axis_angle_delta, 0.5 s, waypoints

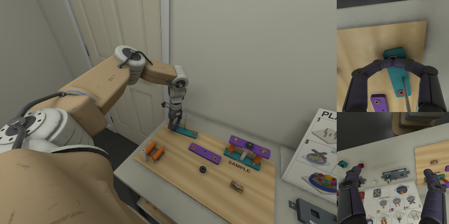R 337 -231 308, 0 0 -100, 0 100 0, 126, tips 0 -74 146, 0 74 147. L 451 427 22, 0 0 -100, 98 21 0, 0, tips 0 8 131, 0 -6 132. Base. Head 48 39. Camera 82 65 548, 52 58 -63, 75 -67 0

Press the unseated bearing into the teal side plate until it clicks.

right position: -0.1 -0.2 0.0
left position: 0.0 -0.1 -2.0; rotation: 0.12 -0.91 -0.40 0.6; thumb: 0.0 -2.4 -2.0; index: 0.0 3.4 -3.4
base: 0.0 0.0 0.0
